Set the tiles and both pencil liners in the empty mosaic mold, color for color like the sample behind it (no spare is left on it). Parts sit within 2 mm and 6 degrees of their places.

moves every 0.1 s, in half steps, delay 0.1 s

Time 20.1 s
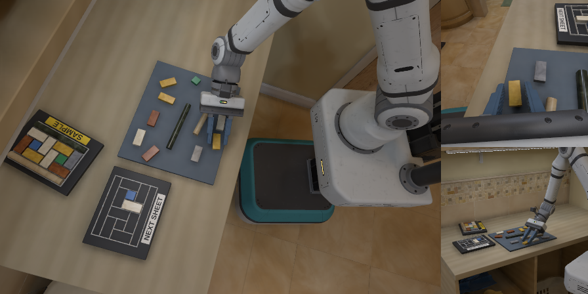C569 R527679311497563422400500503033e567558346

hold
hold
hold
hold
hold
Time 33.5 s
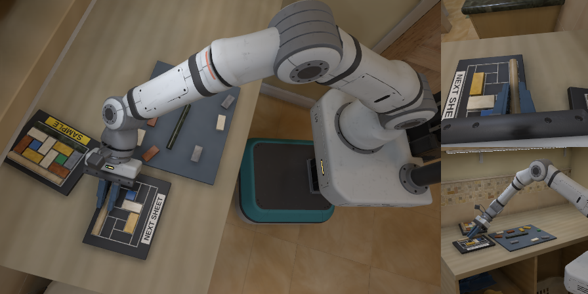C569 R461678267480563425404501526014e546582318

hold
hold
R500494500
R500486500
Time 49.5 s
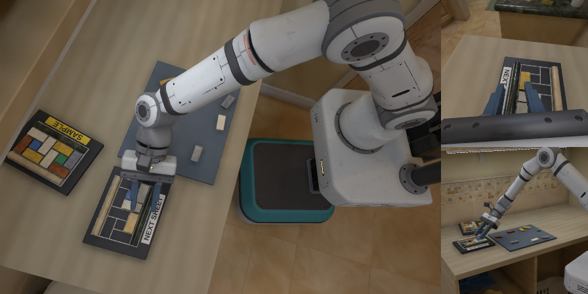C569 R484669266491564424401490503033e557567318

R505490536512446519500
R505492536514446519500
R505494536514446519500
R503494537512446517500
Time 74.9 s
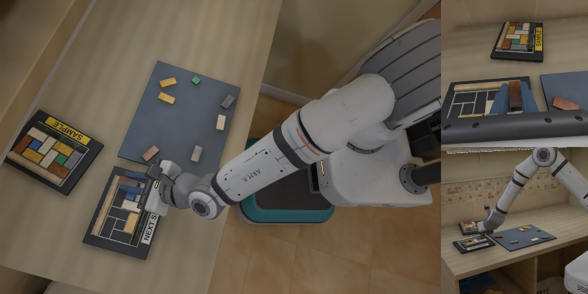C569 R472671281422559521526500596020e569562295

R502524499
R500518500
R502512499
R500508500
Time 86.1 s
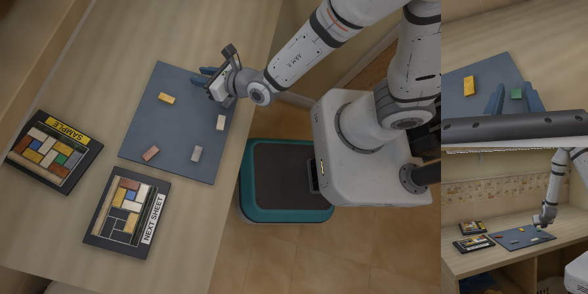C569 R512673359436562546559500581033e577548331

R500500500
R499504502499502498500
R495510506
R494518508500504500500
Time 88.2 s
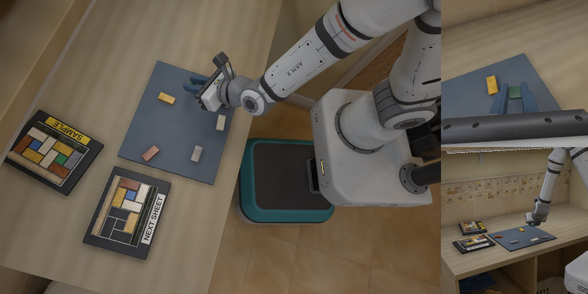C569 R505668346435562544556500583020e581546323

R453480387498488501500
R453484387498488501500
R453488387500486500500
R453492387500486500500
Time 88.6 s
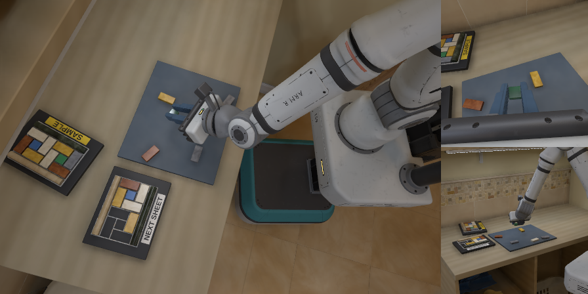C569 R495663322432562538549500587020e582546313

R453498385500488500500
R453500385500488500500
R453504387500488500500
R453506387498486501500
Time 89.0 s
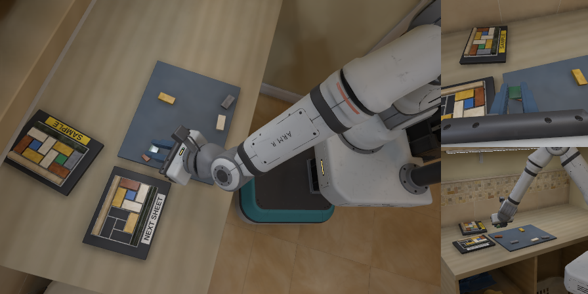C569 R485662296429562532540499591020e578551302

R453512387499486502500
R453518387501488502500
R459524398500488500500
R466530416500490500500
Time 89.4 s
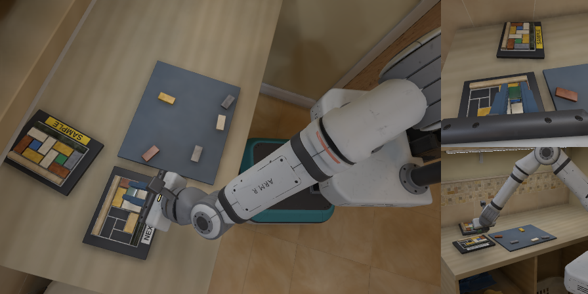C569 R474665271426562525532499595020e572561290

R476530442498492501500
R486530469
R494520487
hold
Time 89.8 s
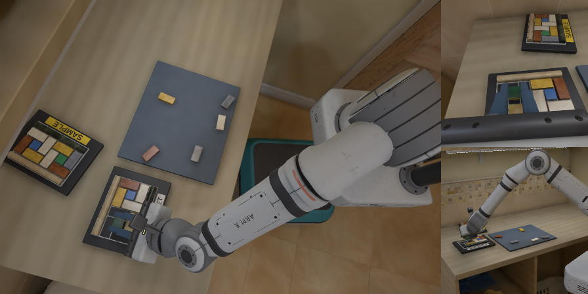C569 R469672258425562521527500596020e568569283

hold
R501500502
hold
R502506499
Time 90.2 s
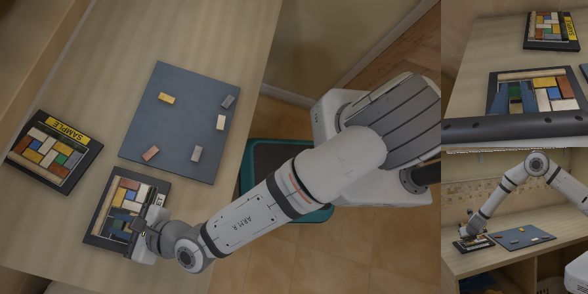C569 R469673257425562521526500596020e567570283

R502514499
R502520499
R500518500
R500514500502498499500
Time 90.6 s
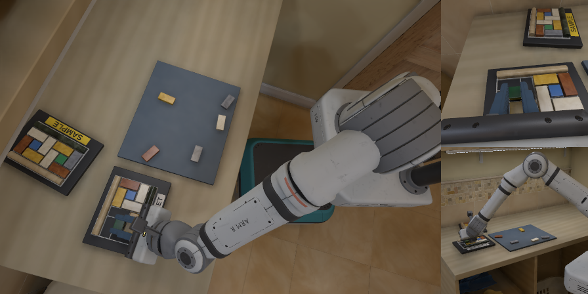C569 R469676257425562521527500596020e566572282

R500508500
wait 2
R502500499500500500510
R502500499500500500507
hold
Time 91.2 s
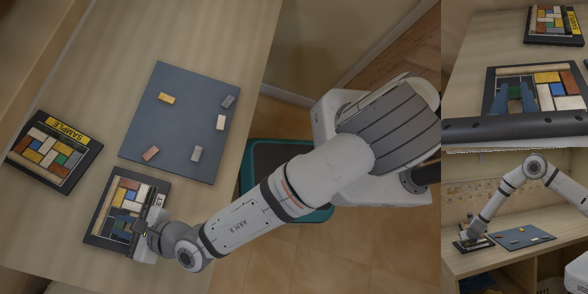C569 R469678257425562521526499597020e566573281

hold
R500498500
R500490500
R501482502
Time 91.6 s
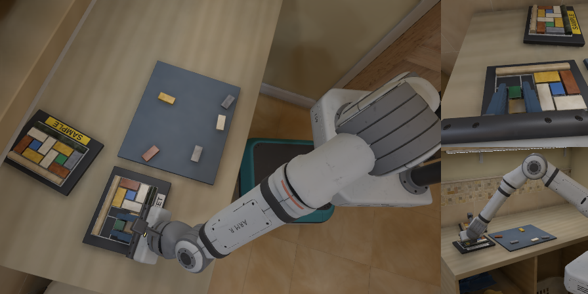C569 R469678257425562521526499597027e566573281

R502476506500502500500
R504470513501504502530
R513466536501512502500
R521462563501520502500
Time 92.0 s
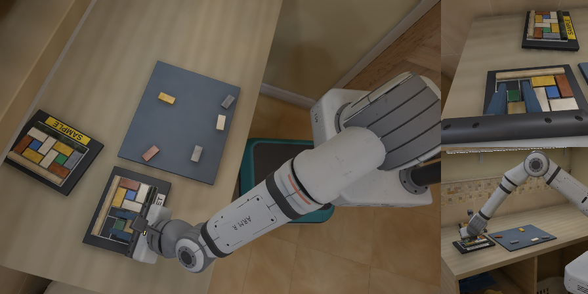C569 R469673259425562522527499596029e568570283

R530468591501528502500
R536478612501534504500
R541492621501538504500
R540504619503538503500
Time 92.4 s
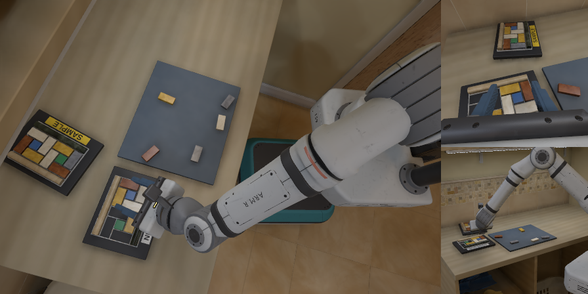C569 R475666277429560536545500589057e571562289

R535518602503534503500
R528526579503528503500
R517530551501516502500
R507528525500508500500
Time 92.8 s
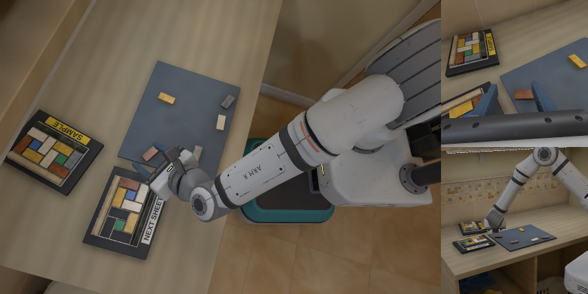C569 R483669299439558554566500575057e569561294

R505516509
hold
R500500500
R500500500
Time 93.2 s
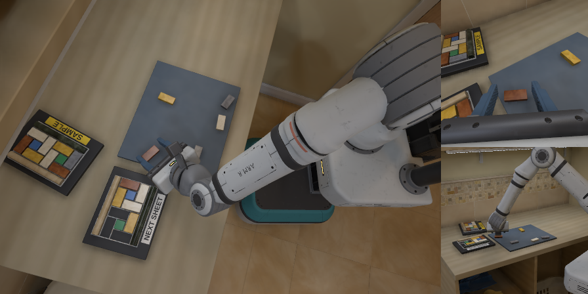C569 R484673302440558556568500573057e568563294

R500502500
R497506503
R495514506501500502500
R495520504
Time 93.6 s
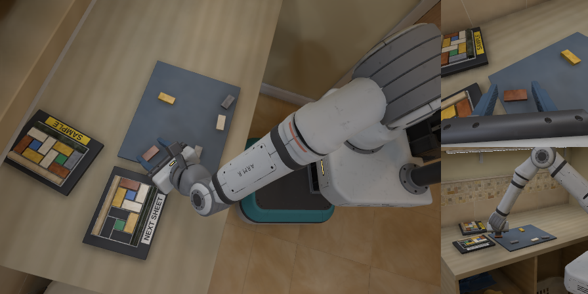C569 R484674303440558556568500573057e567563294

R498522501
R500518500
R500512500
R500506500
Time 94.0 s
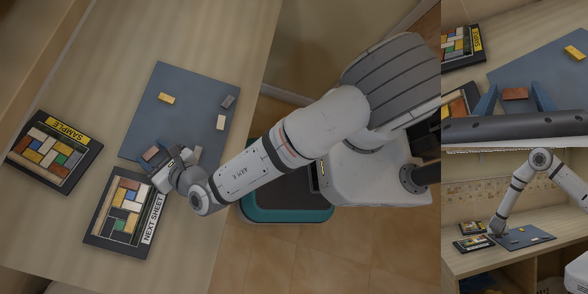C569 R483678303440557556568500573057e564566293

hold
hold
R500500500500500500484
hold
hold
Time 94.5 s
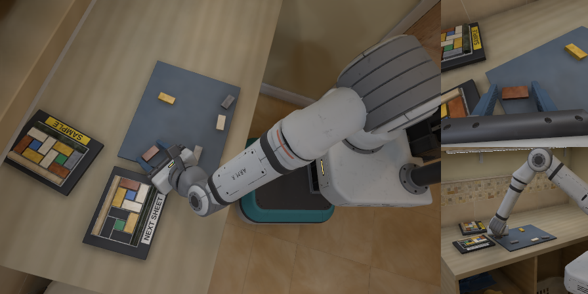C569 R483679303440557556568500573057e564567293

hold
hold
hold
R500492500500500500496
R499480498
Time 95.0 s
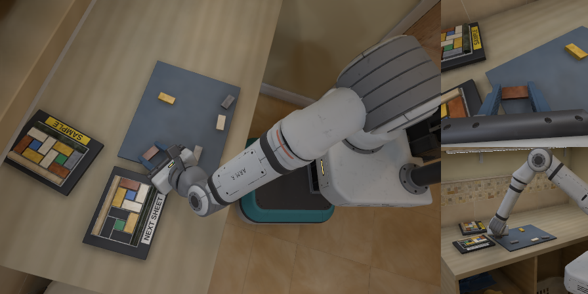C569 R483679303440557556568500573044e564567293

R496466487500496500500
R489454470500490500500
R476450447500484500500
R464454421500476500500
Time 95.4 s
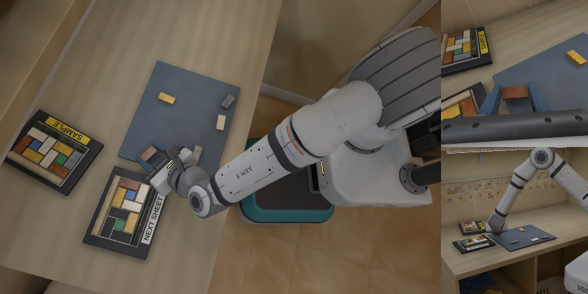C569 R482672300438557554566500575044e567563294

R456464403500472500500
R454478397500470500500
R454494395500468500500
R453506393500466500500
